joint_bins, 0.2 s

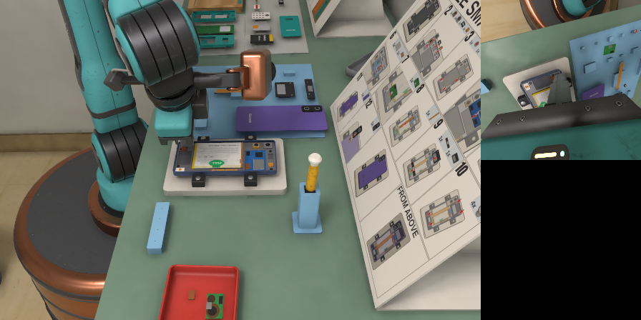R joints 39 -15 122 11 90 -62, 367 -198 901, -11 33 -94, -34 88 34, 0. Camera 679 -702 1364, -30 69 -66, 93 37 -3

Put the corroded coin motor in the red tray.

128 127 128 128 129 128 0
